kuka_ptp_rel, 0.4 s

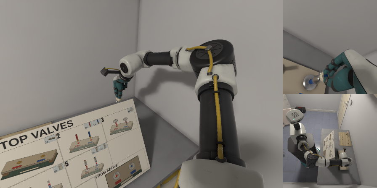R joints -18 122 75 -68 40 -158, 525 -536 1046, 0 0 -100, 89 -46 0, 5, tips 15 36 125, 24 54 126, 6 57 126, -10 40 66, -22 39 59. Torso joints 280. Base. Head -55 26. Camera 89 -81 1406, 48 -73 -48, -81 -58 7

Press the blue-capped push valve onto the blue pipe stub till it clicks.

PTP_REL {A1 -0.85, A2 -0.18, A3 0.17, A4 -0.33, A5 -0.91, A6 0.45}
GRIP(0.0)
SET_thumb({thumb_x 0.1, thumb_y 5.5, thumb_z -0.4})
SET_index({index_x 0.1, index_y -1.0, index_z -0.4})
SET_middle({middle_x 0.0, middle_y -3.6, middle_z 0.1})
